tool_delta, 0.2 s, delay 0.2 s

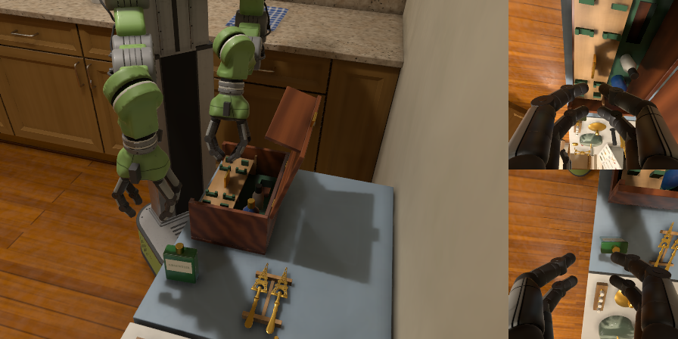R -189 587 634, -1 100 0, 99 1 -12, 47, tips 18 -31 147, 18 32 147, -18 31 147, -18 -32 147. L -47 606 848, -5 94 -35, 99 1 -14, 13, tips 18 15 146, 18 -14 146, -18 -14 146, -18 14 146. Base. Camera 1570, 2 61 79, 100 -3 0

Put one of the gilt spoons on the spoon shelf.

R500500500500500500499t500500500i500500500m500500500r500500500 L500500500500500500501t500500500i500500500m500500500r500500500 B494411592
